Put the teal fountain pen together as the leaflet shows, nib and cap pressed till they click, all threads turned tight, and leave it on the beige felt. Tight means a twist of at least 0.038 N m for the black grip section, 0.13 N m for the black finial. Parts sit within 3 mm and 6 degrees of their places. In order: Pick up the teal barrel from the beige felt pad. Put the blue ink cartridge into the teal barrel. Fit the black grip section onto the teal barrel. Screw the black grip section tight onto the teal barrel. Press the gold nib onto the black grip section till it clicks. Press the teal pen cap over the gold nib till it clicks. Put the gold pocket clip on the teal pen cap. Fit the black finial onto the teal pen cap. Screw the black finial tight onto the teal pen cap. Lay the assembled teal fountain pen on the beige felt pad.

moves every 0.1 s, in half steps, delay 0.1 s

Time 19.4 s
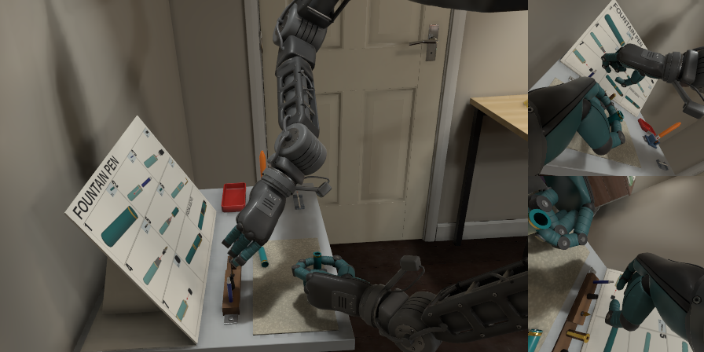C527 R482619409440579513479500402011t518529607i518565608m506543574r490540567e519539510 L518626412482510598598502517003t518466606i518441608m506455563r490457556e592554332

R492518463 L503512504514498500500
R492526473 L503514504t500496499i501505497
R491524479500500500500 L500514500
R494514487e495504483
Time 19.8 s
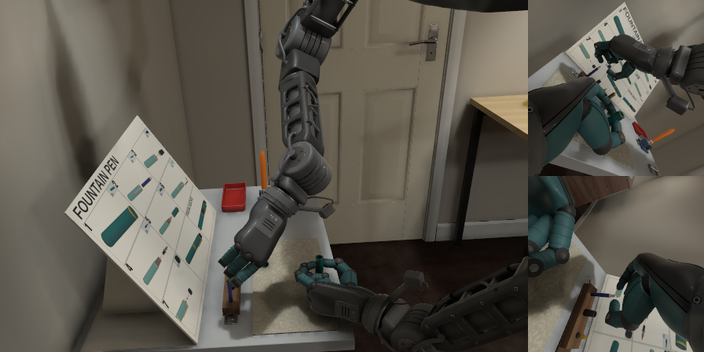C527 R481623401438577515477500403011t518529607i518565608m506543574r490540567e520545500 L518628413481500598598500519003t518466606i518441607m506455563r490457556e587557338

Re495500495 L502504500500500498500
hold
R502500502
hold
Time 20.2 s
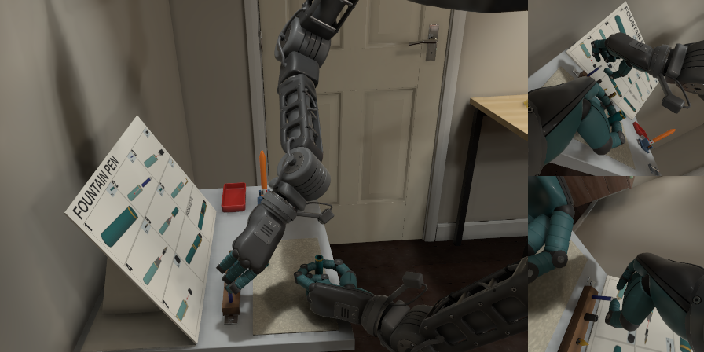C527 R480625401438577515476500403011t518529607i518565608m506543574r490540567e520545498 L518628413481500598598500519003t518467607i518442607m506455563r490457556e587557338

hold
R496506501
R490512502
R486516502
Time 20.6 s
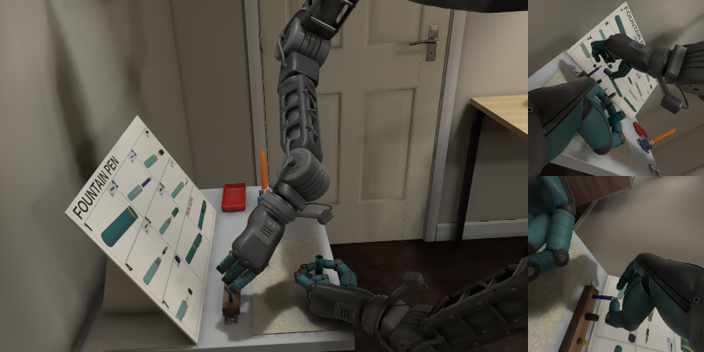C527 R479625401438577516476500403011t518529607i518565608m506543574r490540567e520545498 L518628413481500598598500519003t518467607i518442607m506455563r490457556e587557338

R486518504
R490512504
hold
R500500500
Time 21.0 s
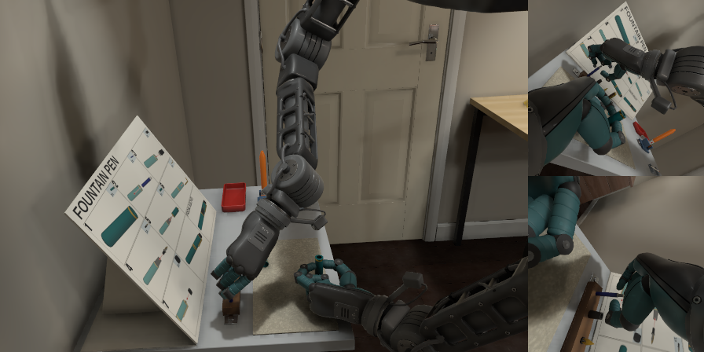C527 R477628401438577515476500403011t518529607i518565608m506543574r490540567e520546497 L518628413481500598598500519003t518467607i518442607m506455563r490457556e587557338

Rt500502500i500498500
Rt500505500i500495500
hold
Ri501495500
Ri501495500
